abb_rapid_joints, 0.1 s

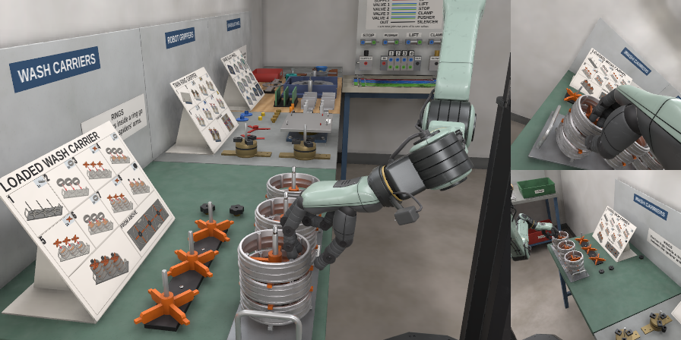R joints -76 24 78 -55 -97 82, 399 498 138, 29 -6 -95, 92 -26 30, 27, tips 19 32 148, 31 79 150, 8 79 149, -14 49 74. Torso joints 777. Base. Camera 369 1184 543, 16 -92 -35, -99 -16 -2
MoveAbsJ [-75.7,24.0,78.2,-55.0,-97.1,81.8], vmax, fine, tool0;
g_MoveTo 27.0;
Set_thumb [19.1,32.5,148.2];
Set_index [31.0,78.6,150.0];
Set_middle [7.5,78.5,149.2];
Set_ring [-13.5,48.6,73.6];
Set_torso [776.9];
Set_base [0.0,0.0,0.0];

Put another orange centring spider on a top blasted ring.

MoveAbsJ [-75.7,23.9,78.7,-55.1,-97.4,81.4], vmax, fine, tool0;
g_MoveTo 24.6;
Set_thumb [19.1,34.4,148.7];
Set_index [30.4,77.8,149.5];
Set_middle [8.3,78.1,150.1];
Set_ring [-13.5,48.2,78.5];
